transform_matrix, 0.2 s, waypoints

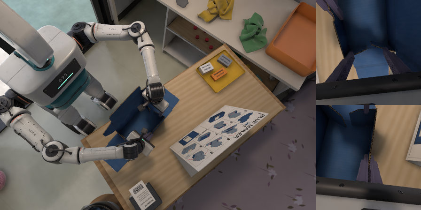R 611 43 42, 4 50 -86, 100 -8 0, 3. L 550 167 95, 0 0 -100, -100 9 0, 85. Base. Camera 698 -98 1113, -13 27 -95, 82 57 5
right matrix: 0.067 0.997 0.040 0.611 0.860 -0.078 0.504 0.043 0.505 0.001 -0.863 0.042; gripper: 0.003
left matrix: -0.095 -0.995 -0.004 0.550 -0.995 0.095 0.000 0.167 0.000 0.004 -1.000 0.095; gripper: 0.085
base: 0.000 0.000 0.000

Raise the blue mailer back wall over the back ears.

right matrix: 0.039 0.999 0.023 0.607 0.866 -0.045 0.498 0.044 0.498 0.000 -0.867 0.038; gripper: 0.014
left matrix: -0.090 -0.996 -0.001 0.555 -0.996 0.090 0.003 0.169 -0.003 0.001 -1.000 0.085; gripper: 0.069
